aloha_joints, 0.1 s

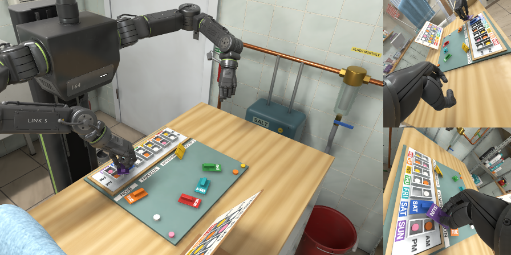R joints 108 60 -124 132 64 -38 32, 410 -134 74, -1 -1 -100, 63 77 -2, 7, tips 12 29 104, 20 49 105, 6 50 105, -8 36 47, -18 35 42. L joints 113 78 -118 106 118 -54 -44, 469 315 131, 0 0 -100, -50 87 0, 10, tips 15 -24 91, 15 -55 92, 5 -36 62, -8 -34 55, -18 -33 50. Torso joints 697. Base. Camera 967 -589 699, -47 68 -57, 80 60 5
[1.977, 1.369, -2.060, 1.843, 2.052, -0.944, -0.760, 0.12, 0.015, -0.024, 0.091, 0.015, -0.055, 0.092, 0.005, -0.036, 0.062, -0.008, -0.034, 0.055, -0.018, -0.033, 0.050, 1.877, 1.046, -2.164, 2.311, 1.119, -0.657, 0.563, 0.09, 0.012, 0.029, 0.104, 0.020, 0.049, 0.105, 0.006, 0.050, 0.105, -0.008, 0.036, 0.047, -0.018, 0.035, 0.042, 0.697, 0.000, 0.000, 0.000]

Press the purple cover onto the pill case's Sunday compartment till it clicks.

[1.976, 1.368, -2.060, 1.843, 2.052, -0.944, -0.760, 0.12, 0.015, -0.023, 0.091, 0.015, -0.055, 0.092, 0.005, -0.036, 0.062, -0.008, -0.034, 0.055, -0.018, -0.033, 0.050, 1.855, 1.088, -2.147, 2.244, 1.591, -0.606, -0.195, 0.00, 0.014, 0.047, 0.098, 0.018, 0.039, 0.102, 0.005, 0.042, 0.101, -0.008, 0.036, 0.047, -0.018, 0.035, 0.042, 0.697, 0.000, 0.000, 0.000]
